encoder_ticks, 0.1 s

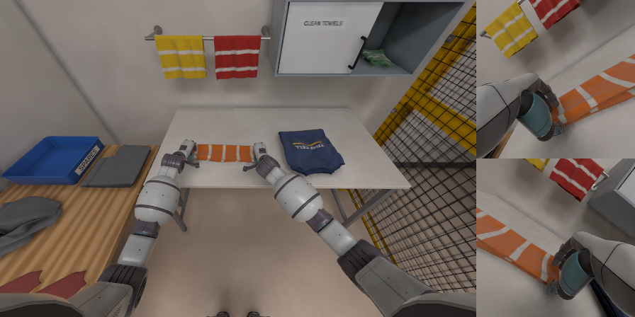R joints 31 22 -39 89 -15 -46 54, 784 -110 37, 44 0 -90, 90 -1 44, 38, tips 21 28 153, 30 87 155, 6 86 154. L joints 23 15 -9 86 6 -37 12, 804 264 39, 44 0 -90, -90 0 -44, 38, tips 22 -28 153, 30 -87 154, 6 -84 154. Torso joints 561. Base. Head 0 48. Camera 117 0 760, 67 0 -74, 0 -100 0
2404,2299,1604,3059,1877,1520,2662,38,21,28,153,30,87,155,6,86,154,2315,2222,1949,3027,2119,1632,2184,38,22,-28,153,30,-87,154,6,-84,154,561,0,0,2048,2048,2593

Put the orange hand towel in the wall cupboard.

2400,2301,1604,3067,1876,1517,2662,40,21,27,153,30,88,154,6,89,154,2309,2222,1950,3034,2118,1630,2185,41,21,-27,153,30,-89,154,6,-89,154,561,0,0,2048,2047,2593
